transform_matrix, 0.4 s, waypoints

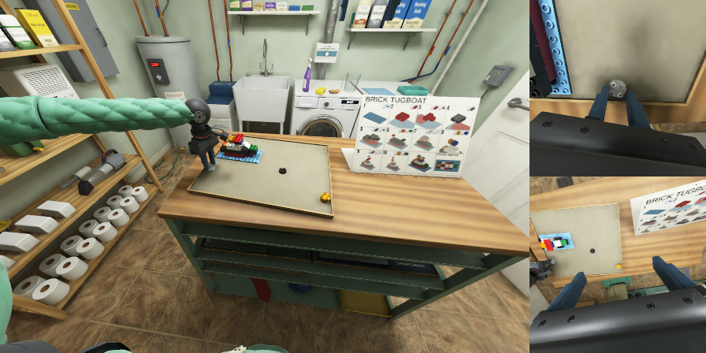R 787 -207 488, 0 0 -100, 0 -100 0, 110. L 700 274 43, 0 0 -100, -94 33 0, 29. Camera 147 8 470, 75 6 -65, 8 -100 0
right matrix: 1.000 0.000 -0.002 0.787 0.000 -1.000 -0.002 -0.207 -0.002 0.002 -1.000 0.488; gripper: 0.110
left matrix: -0.330 -0.944 0.002 0.700 -0.944 0.330 0.002 0.274 -0.003 -0.001 -1.000 0.043; gripper: 0.029

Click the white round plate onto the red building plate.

right matrix: 1.000 0.000 -0.001 0.787 0.000 -1.000 -0.001 -0.207 -0.001 0.001 -1.000 0.488
left matrix: -0.338 -0.941 0.002 0.701 -0.941 0.338 0.002 0.274 -0.003 -0.001 -1.000 0.030
